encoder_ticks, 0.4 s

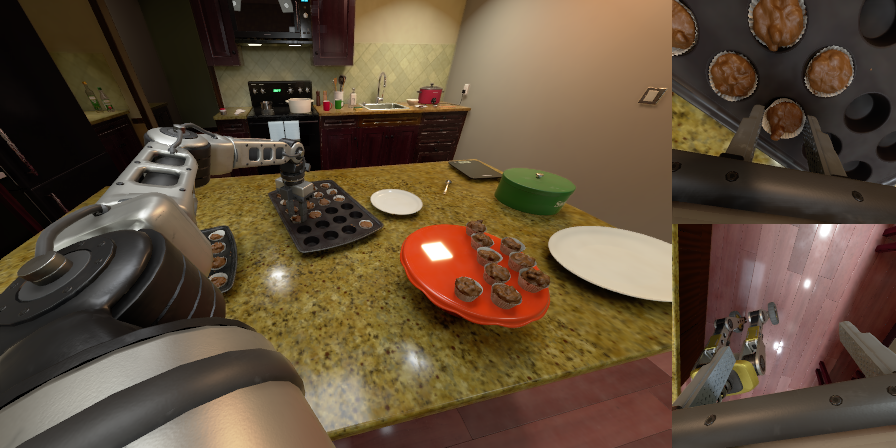R joints 10 136 15 98 140 -104 17, 300 -355 396, 0 0 -100, 0 -100 0, 110. L joints 103 76 -121 61 -78 76 -2, 400 611 39, 0 0 -100, 27 -96 0, 42. Torso joints 464. Base. Head 49 35. Camera 98 67 440, 53 62 -58, 76 -65 0
2159,3593,2224,3167,3647,867,2246,110,3220,2912,676,2738,1157,2912,2023,42,464,0,0,2048,2609,2452

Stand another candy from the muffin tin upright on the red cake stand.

2158,3592,2224,3167,3646,866,2245,110,3309,2939,718,2833,1093,3019,2110,39,464,0,0,2048,2609,2452
